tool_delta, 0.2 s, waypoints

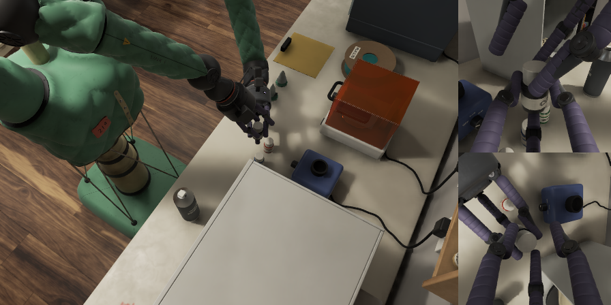R 45 766 496, 53 85 -2, 85 -53 -4, 45. L 38 807 489, -1 0 -100, -87 -50 1, 34. Camera 1715, -4 88 48, 100 5 0

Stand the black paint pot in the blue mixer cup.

R501500500496501497500 L500500500500500500495
